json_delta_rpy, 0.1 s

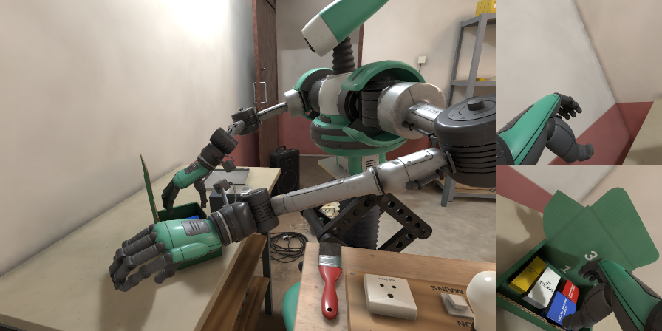R 546 85 110, 16 -17 -97, 95 31 10, 82, tips 15 -2 125, 21 95 125, 4 95 125, -13 96 122, -28 95 107. L 576 432 167, 70 7 -71, -62 -44 -65, 62, tips 15 -8 124, 21 -85 125, 3 -85 125, -12 -86 121, -28 -88 109. Base. Camera 425 812 456, -9 -95 -31, -99 11 -6

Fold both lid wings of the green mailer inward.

{"right": {"position": {"x": 2.7, "y": -21.9, "z": 7.4}, "rotation": {"roll": 2.5, "pitch": -2.1, "yaw": -0.1}, "grip": 0.75, "thumb": {"thumb_x": 0.0, "thumb_y": -6.9, "thumb_z": 0.1}, "index": {"index_x": 0.0, "index_y": 8.7, "index_z": 0.0}, "middle": {"middle_x": 0.0, "middle_y": 8.9, "middle_z": 0.0}, "ring": {"ring_x": 0.0, "ring_y": 4.0, "ring_z": 0.0}}}
